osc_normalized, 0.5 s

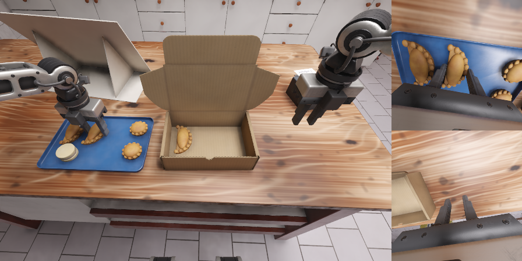R 425 -275 127, 0 0 -100, 0 -100 0, 28. L 476 315 17, 0 0 -100, -14 -99 0, 47. Base. Head 0 52. Camera 115 0 473, 62 0 -78, 0 -100 0

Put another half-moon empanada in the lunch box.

[0.000, 0.000, 0.000, 0.000, 0.000, 0.000, 0.49, -0.001, 0.001, 0.138, 0.000, 0.000, 0.000, 0.20, 0.000, 0.000, 0.000, 0.000, 0.000]
